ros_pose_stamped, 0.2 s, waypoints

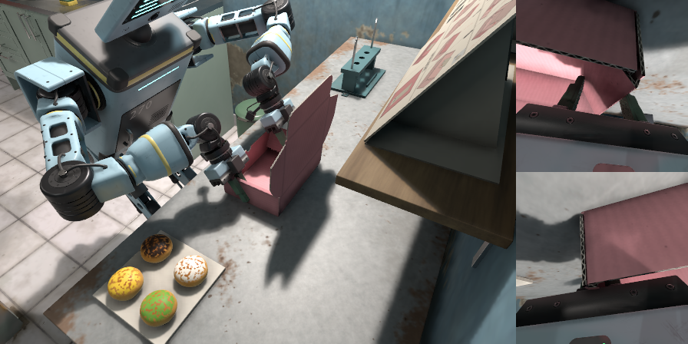R 575 -142 23, 56 -1 -83, 2 100 0, 9. L 594 92 47, 58 -1 -82, 0 100 -1, 57. Camera 940 -627 657, -41 61 -67, 85 53 -3
right_pose: {position: {x: 0.5751, y: -0.1424, z: 0.0233}, orientation: {x: 0.011, y: 0.956, z: -0.001, w: 0.294}}
right_gripper: {position: 0.0090}
left_pose: {position: {x: 0.5938, y: 0.0920, z: 0.0467}, orientation: {x: -0.001, y: 0.953, z: -0.006, w: 0.303}}
left_gripper: {position: 0.0566}

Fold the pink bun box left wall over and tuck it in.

right_pose: {position: {x: 0.5787, y: -0.1417, z: 0.0083}, orientation: {x: 0.012, y: 0.954, z: -0.006, w: 0.300}}
right_gripper: {position: 0.0000}
left_pose: {position: {x: 0.5963, y: 0.1010, z: 0.0287}, orientation: {x: -0.003, y: 0.954, z: -0.016, w: 0.300}}
left_gripper: {position: 0.0167}
